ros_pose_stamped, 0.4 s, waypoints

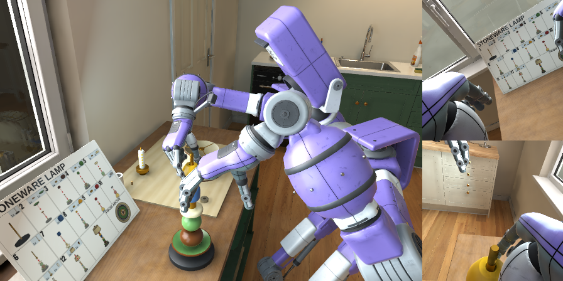R 482 2 295, -24 32 -92, 81 58 -1, 34, tips 16 13 125, 16 77 125, 6 45 62, -10 43 56. L 493 229 362, 0 0 -100, -91 42 0, 96, tips 15 12 123, 21 -106 124, 4 -106 125, -13 -107 122. Base. Camera 675 669 722, -31 -84 -44, -94 34 3
right_pose: {position: {x: 0.4825, y: 0.0017, z: 0.2953}, orientation: {x: -0.448, y: -0.870, z: -0.090, w: 0.185}}
right_gripper: {position: 0.0338}
right_thumb: {thumb_x: 0.0162, thumb_y: 0.0125, thumb_z: 0.1247}
right_index: {index_x: 0.0155, index_y: 0.0775, index_z: 0.1252}
right_middle: {middle_x: 0.0062, middle_y: 0.0452, middle_z: 0.0622}
right_ring: {ring_x: -0.0098, ring_y: 0.0427, ring_z: 0.0557}
left_pose: {position: {x: 0.4932, y: 0.2294, z: 0.3617}, orientation: {x: 0.539, y: -0.843, z: 0.001, w: 0.000}}
left_gripper: {position: 0.0960}
left_thumb: {thumb_x: 0.0151, thumb_y: 0.0120, thumb_z: 0.1231}
left_index: {index_x: 0.0211, index_y: -0.1057, index_z: 0.1242}
left_middle: {middle_x: 0.0040, middle_y: -0.1062, middle_z: 0.1253}
left_ring: {ring_x: -0.0125, ring_y: -0.1069, ring_z: 0.1215}
base: {forward: 0.0000, left: 0.0000, turn_left: 0.000}

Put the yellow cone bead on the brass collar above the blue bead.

right_pose: {position: {x: 0.4821, y: 0.0014, z: 0.2714}, orientation: {x: -0.447, y: -0.870, z: -0.090, w: 0.185}}
right_gripper: {position: 0.0188}
right_thumb: {thumb_x: 0.0169, thumb_y: 0.0253, thumb_z: 0.1236}
right_index: {index_x: 0.0165, index_y: 0.0661, index_z: 0.1235}
right_middle: {middle_x: 0.0062, middle_y: 0.0448, middle_z: 0.0630}
right_ring: {ring_x: -0.0098, ring_y: 0.0423, ring_z: 0.0560}
left_pose: {position: {x: 0.4929, y: 0.2297, z: 0.3616}, orientation: {x: 0.539, y: -0.843, z: 0.001, w: 0.000}}
